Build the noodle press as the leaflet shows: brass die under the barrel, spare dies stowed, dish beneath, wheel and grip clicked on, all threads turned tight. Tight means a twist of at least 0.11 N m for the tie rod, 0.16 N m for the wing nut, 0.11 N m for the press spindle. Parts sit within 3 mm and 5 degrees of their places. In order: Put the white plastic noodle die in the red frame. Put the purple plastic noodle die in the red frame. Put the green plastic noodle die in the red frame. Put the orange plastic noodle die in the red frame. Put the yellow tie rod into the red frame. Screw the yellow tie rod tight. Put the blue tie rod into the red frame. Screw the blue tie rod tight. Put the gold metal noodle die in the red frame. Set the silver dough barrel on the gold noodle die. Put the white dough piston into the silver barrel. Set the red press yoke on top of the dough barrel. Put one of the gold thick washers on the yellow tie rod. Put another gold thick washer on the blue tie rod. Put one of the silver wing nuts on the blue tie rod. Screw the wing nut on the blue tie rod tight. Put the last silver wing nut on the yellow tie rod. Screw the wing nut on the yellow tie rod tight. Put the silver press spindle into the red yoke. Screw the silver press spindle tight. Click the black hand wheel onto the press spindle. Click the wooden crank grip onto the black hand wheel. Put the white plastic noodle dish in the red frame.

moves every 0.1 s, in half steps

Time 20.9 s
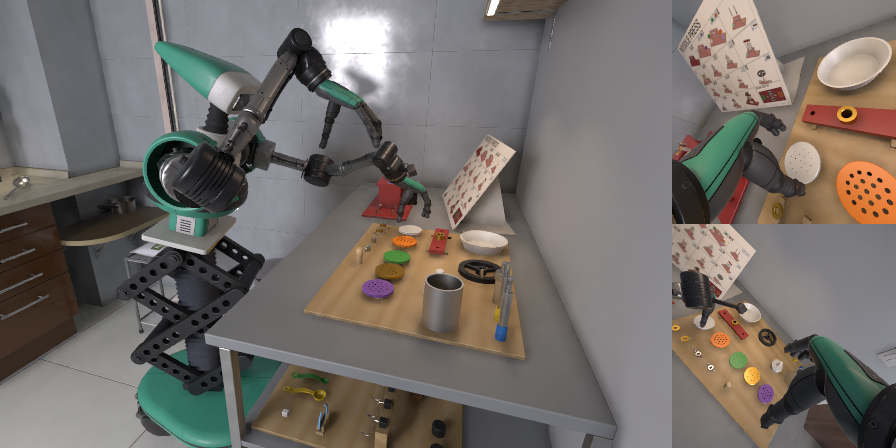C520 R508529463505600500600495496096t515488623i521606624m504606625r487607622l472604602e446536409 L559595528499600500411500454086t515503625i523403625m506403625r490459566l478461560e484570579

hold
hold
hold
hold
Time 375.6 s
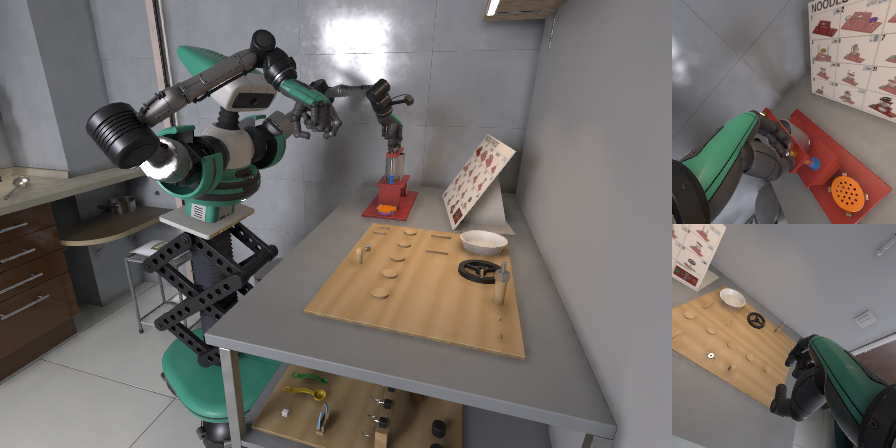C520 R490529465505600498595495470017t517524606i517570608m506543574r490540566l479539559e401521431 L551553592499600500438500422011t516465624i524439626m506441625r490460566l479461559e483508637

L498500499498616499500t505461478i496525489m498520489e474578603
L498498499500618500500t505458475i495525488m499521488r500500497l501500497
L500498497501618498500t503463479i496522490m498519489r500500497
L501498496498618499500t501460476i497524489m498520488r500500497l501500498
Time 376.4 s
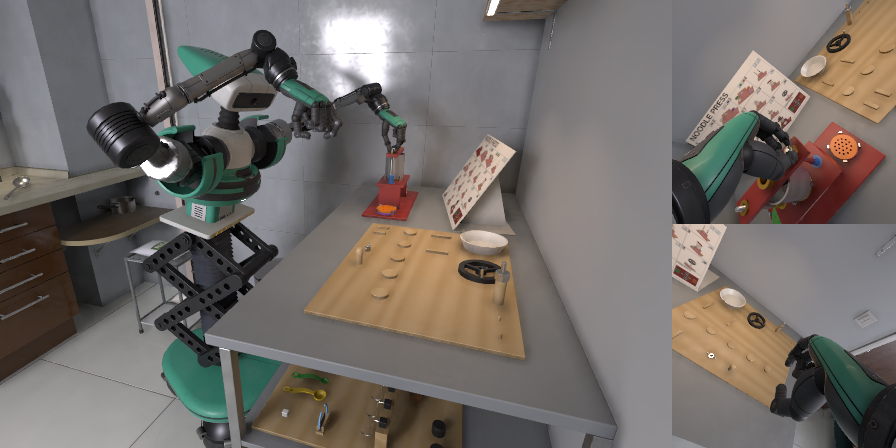C520 R490529465505600498595495470017t517524606i517570608m506543574r490540566l479539559e401521431 L551553594501600501423501564000t524462623i523438626m505456618r491460559l479461553e473531662

L496498492497544500500t495460475i496528487m501499502l500499498
Lt492461476m500505496r499499498
hold
Lt491462477m500505496r500499499l500499499
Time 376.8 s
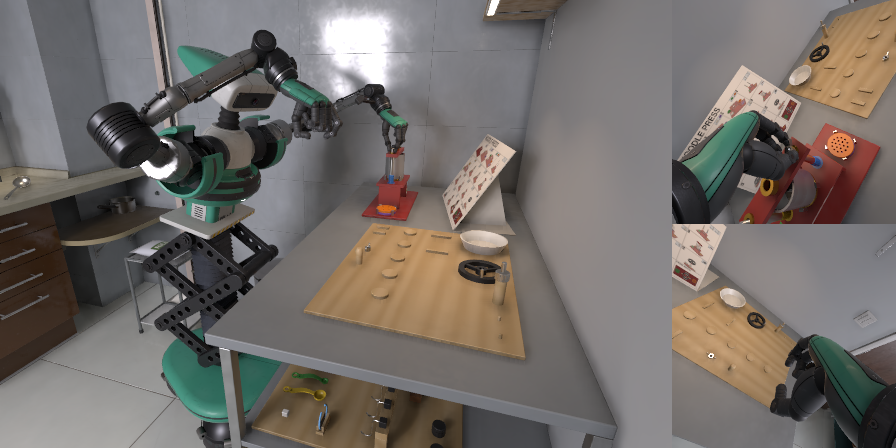C520 R490528465505600498595495470017t517524606i517570608m506543574r490540566l479539559e401521431 L551553594502600500430502571000t525461623i522438626m505459616r490459557l479460552e473532662

Lt496480491i499515495m500501500
Lt501500500i501500500m500498502r500500501l500500501
L495500491502504504500t500501500i500499500m500496502l500501501
Lt499501500i500499500m500496502
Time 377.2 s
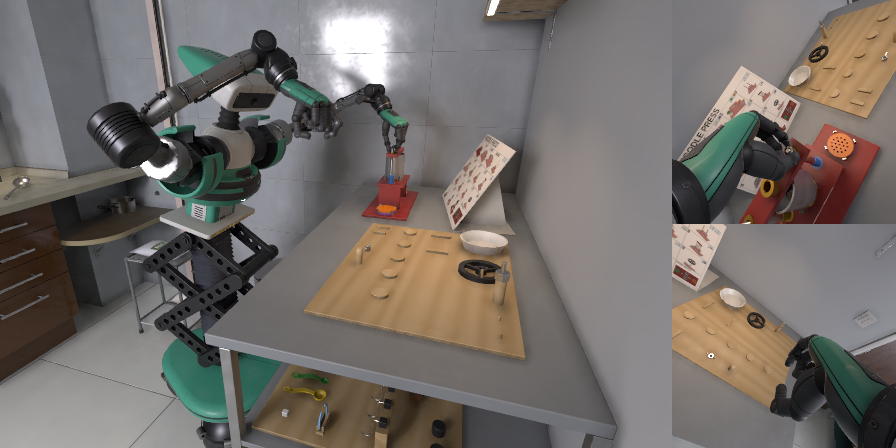C520 R490529465505600498595495470017t517524606i517570608m506543574r490540566l479539559e401521431 L551553593502600500431501572003t526464623i521437626m505457618r490459557l478460552e473532662

L494500492t499501499i500498500m500496501
Lt499501499i501497500m500497501
Lt495508500i502492499m500486504r500500502l501500502
Lt492511501i503491499m501477506r500502503
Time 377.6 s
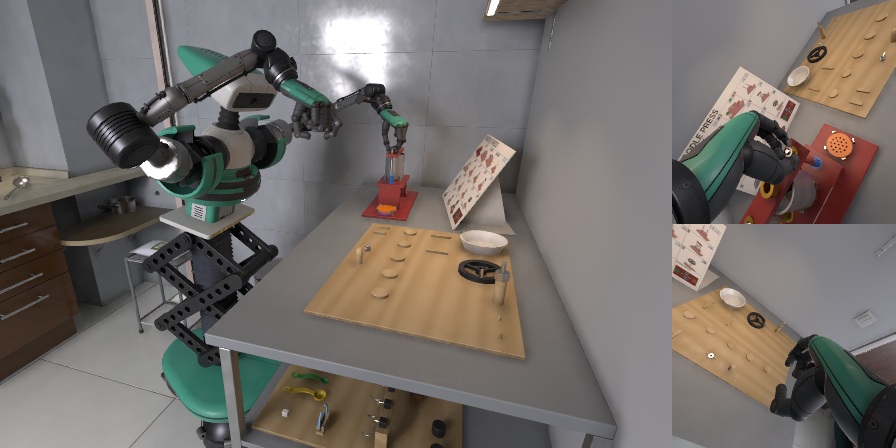C520 R490529465505600498595495470017t517524606i517570608m506543574r490540566l479539559e401521431 L551552593502600500431501573016t522469623i522431626m505448620r490459559l478460553e473532662

Lt493508502i503492499m501474507r500501506l501501505
Lt495503501i503496499m501483504l500501504
Li500502500m501497501l500501504
Li499506500m500504500r500500502
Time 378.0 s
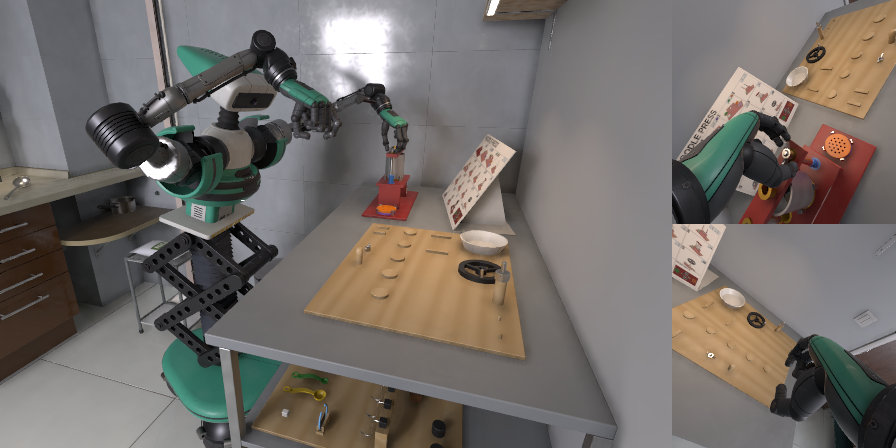C520 R490529465505600498595495470017t517524606i517570608m506543574r490540566l479539559e401521431 L550553592501600500431500573032t516475624i524427625m506428625r490460564l479461558e474532662

Lt499500500r500500502
Li500503500
L497496500i500503500
L499492502
L499484502i500503500
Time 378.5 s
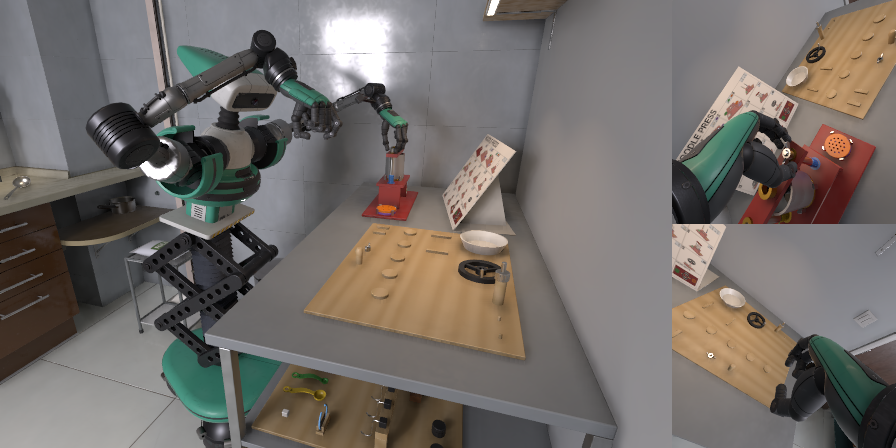C520 R490529465505600498595495470017t517524606i517570608m506543574r490540566l479539559e401521431 L550552593500600500431500573030t515475624i524429626m506432625r490460566l479461559e474531662

L500478500i500504500
L498474499i499505499
L499474502
L499480502i500501500
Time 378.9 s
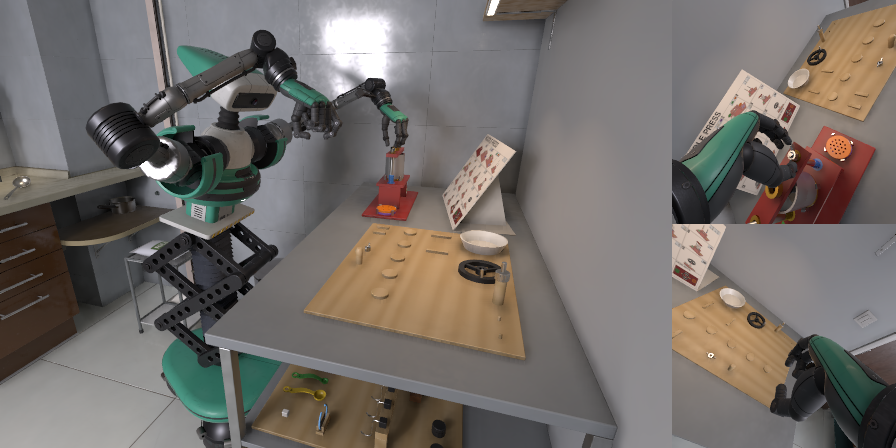C520 R490529465505600498595495470017t517524606i517570608m506543574r490540566l479539559e401521431 L550548593500600500431500573028t515475624i523434625m506432625r490460566l479461559e474530661

L500488500i500498500
hold
hold
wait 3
L500500503
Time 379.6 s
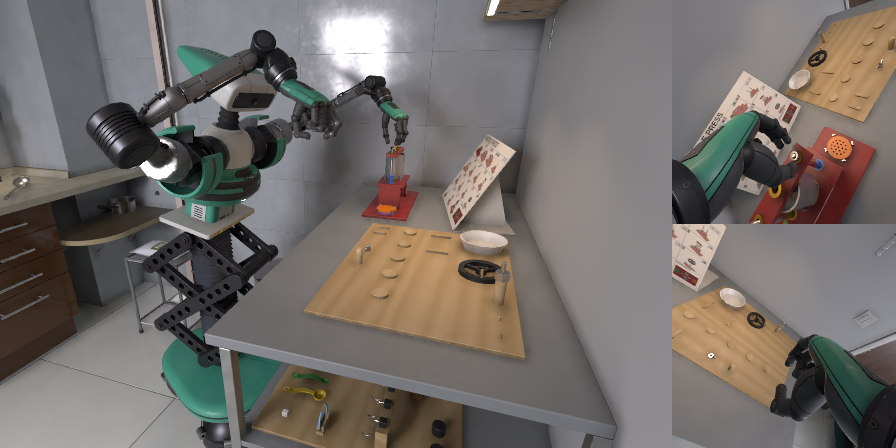C520 R490529465505600498595495470017t517524606i517570608m506543574r490540566l479539559e401521431 L550546593500600500431500573028t515475624i523432625m506432625r490460566l479461559e475529660

hold
hold
hold
L494506479499496502500t500502500i500498500m500498500
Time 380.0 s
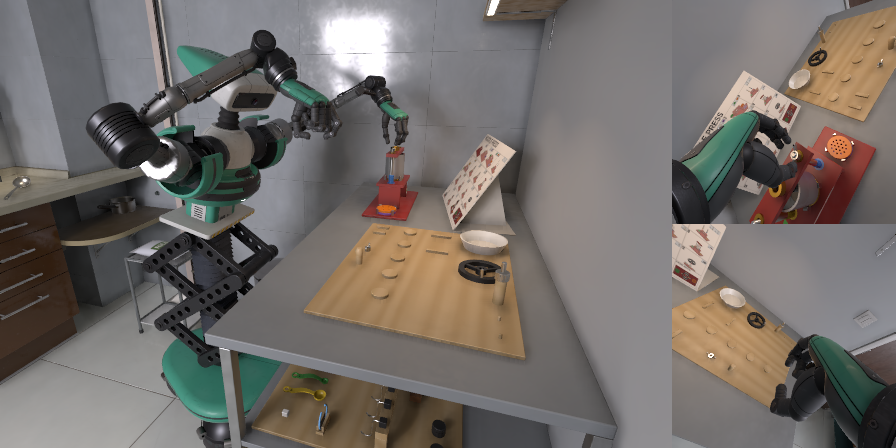C520 R490529465505600498595495470017t517524606i517570608m506543574r490540566l479539559e401521431 L550546593500600500431500573028t515475624i523432625m506432625r490460566l479461559e475529660

L489514457499494502500
L481528432500492500500e507484488
L477542415500488500500
L476548407500486500500
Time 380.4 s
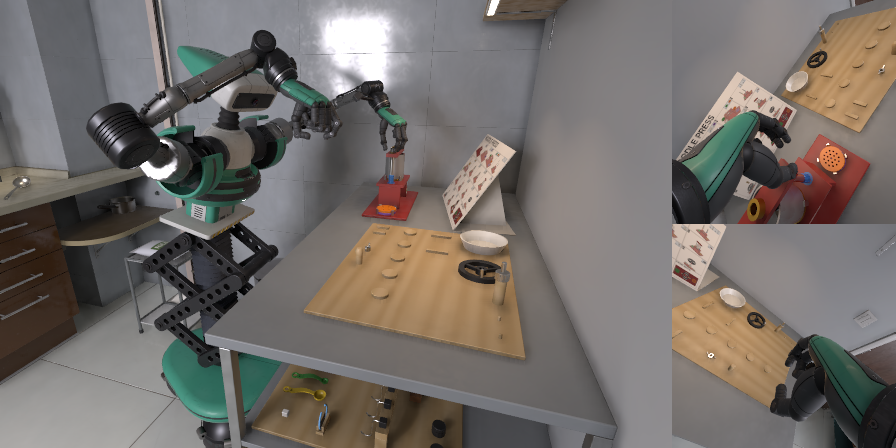C520 R490529465505600498595495470017t517524606i517570608m506543574r490540566l479539559e401522431 L547552580500600500427500568032t515477624i523430625m506430625r490460566l479461559e476527658

L475552406500488500500
L475552406498488499500
L473550404498486499500e530476458
L473550404498486499500e534474447
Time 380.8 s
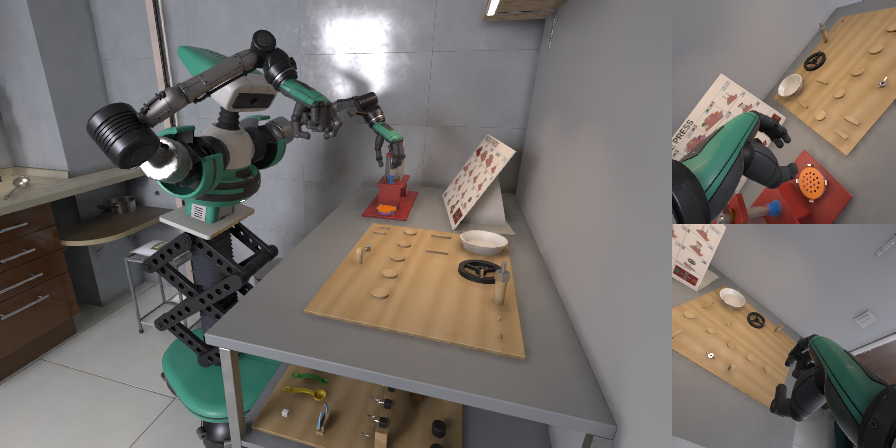C520 R490529465505600498595495470017t517524606i517570608m506543574r490540566l479539559e401521431 L542563561500600500421500561032t515477624i523430625m506430625r490460566l479461559e482523650

L473550404498488499500e534470437
L475554406500488500500
L476548407500486500500
L475550406499486502500
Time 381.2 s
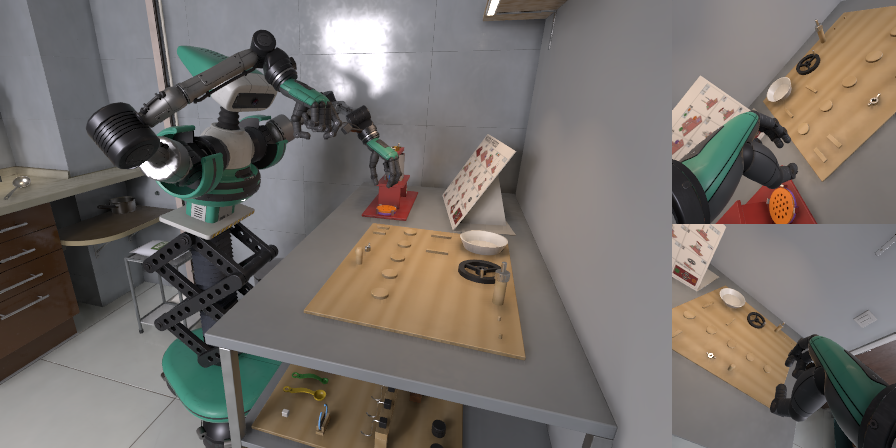C520 R490529465505600498595495470017t517524606i517570608m506543574r490540566l479539559e401521431 L537573541500600501415499553032t515477624i523430625m506430625r490460566l479461559e490518636

L475550406498486499500e533488408
L475550406498488499500e527488403
L475550406498488499500
L475550406498486499500
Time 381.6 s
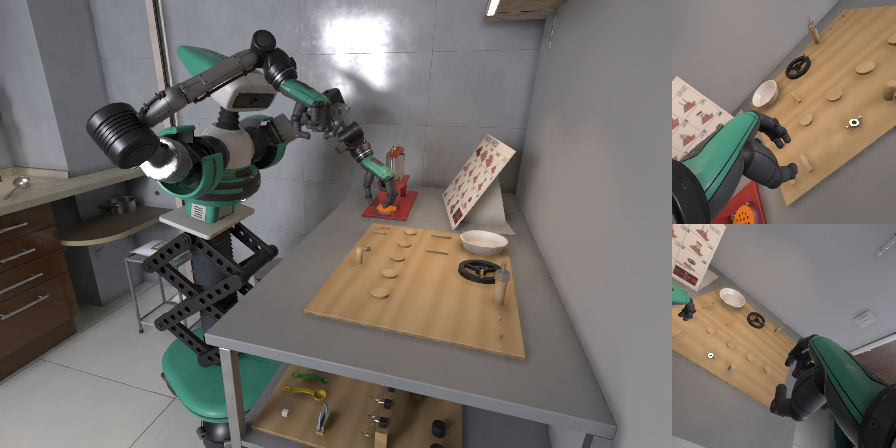C520 R490528465505600498595495470017t517524606i517570608m506543574r490540566l479539559e401521431 L532584522500600500411500545032t515477624i523430625m506430625r490460566l479461559e496516616

L473550407498486499500
L477546415498488499500e506512403
L480538431498492499500
L488520458500494500500
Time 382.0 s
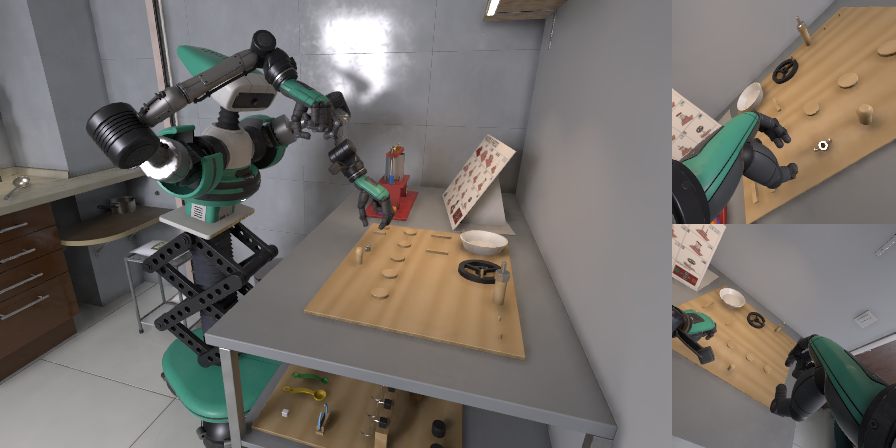C520 R490529465505600498595495470017t517524606i517570608m506543574r490540566l479539559e401521431 L527593504500600500407500538032t515477624i523430625m506430625r490460566l479461559e498519596

L494506485499498502500
L500498500
hold
hold
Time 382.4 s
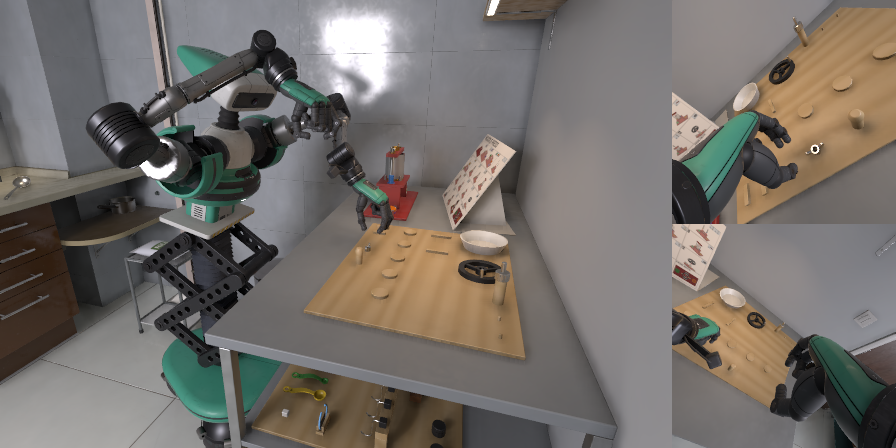C520 R490529465505600498595495470017t517524606i517570608m506543574r490540566l479539559e401521431 L526594502499600499407499537032t515477624i523430625m506430625r490460566l479461559e498520594

hold
B500496500
B498487501
B497477502
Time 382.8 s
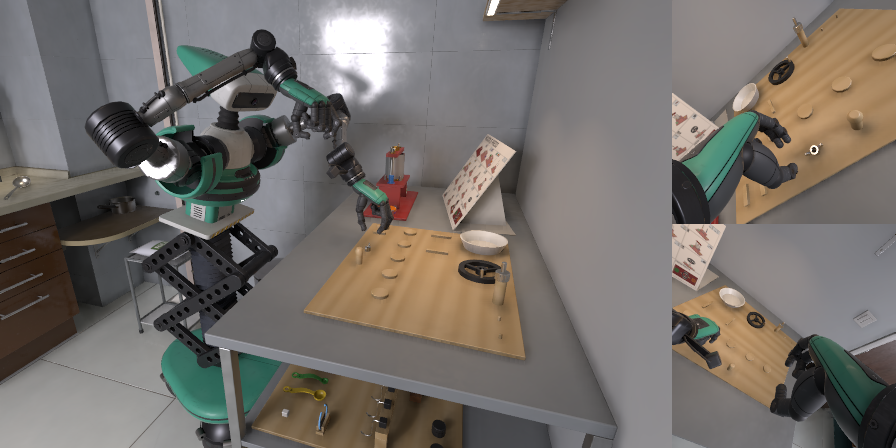C520 R489528464505600498595495470017t517524606i517570608m506543574r490540566l479539559e401521429 L526594501499600499407499537032t515477624i523430625m506430625r490460566l479461559e497520592

L497500495501500498500 B497473502
B498479501
L500500500
hold
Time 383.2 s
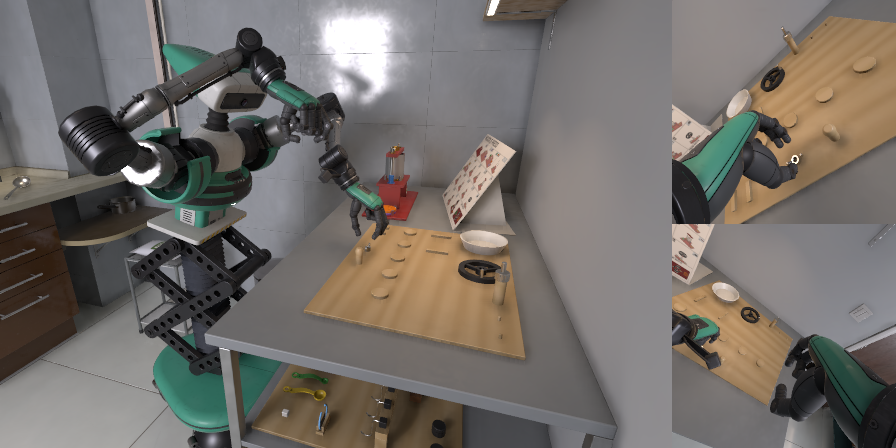C520 R485529454505600499595495470017t517524606i517570608m506543574r490540566l479539559e397521421 L521595492500600500407500536032t515477624i523430625m506430625r490460566l479461559e494520585

hold
hold
hold
hold
